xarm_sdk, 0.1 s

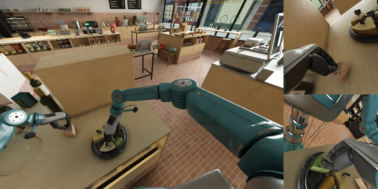R 377 51 103, -4 3 -100, -73 69 5, 16, tips 15 31 124, 21 62 126, 4 62 125. L 528 330 86, 0 -1 -100, -71 71 0, 3, tips 15 -37 124, 20 -56 125, 4 -56 125. Base. Camera 114 -23 599, 73 -21 -65, -27 -96 0
right.set_servo_cartesian([377.5, 51.2, 102.7, 177.0, -0.1, -133.4])
right.set_gripper_position(140)
right.move_thumb(15.3, 31.4, 124.1)
right.move_index(20.6, 62.5, 125.5)
right.move_middle(3.8, 61.9, 125.4)
left.set_servo_cartesian([527.8, 329.6, 86.3, -179.8, -0.2, -135.1])
left.set_gripper_position(30)
left.move_thumb(15.2, -37.5, 123.6)
left.move_index(20.5, -55.7, 125.1)
left.move_middle(4.5, -56.0, 125.1)
base.move(0.0, 0.0, 0.0)

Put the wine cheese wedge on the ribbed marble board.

right.set_servo_cartesian([380.0, 30.8, 138.2, 177.0, -0.1, -142.2])
right.set_gripper_position(152)
right.move_thumb(15.3, 29.0, 124.2)
right.move_index(21.1, 64.4, 125.5)
right.move_middle(3.8, 64.5, 125.5)
left.set_servo_cartesian([524.8, 320.9, 137.4, -179.8, -0.2, -138.9])
left.set_gripper_position(0)
left.move_thumb(16.0, -48.5, 120.0)
left.move_index(20.1, -47.6, 122.1)
left.move_middle(4.7, -51.8, 123.0)
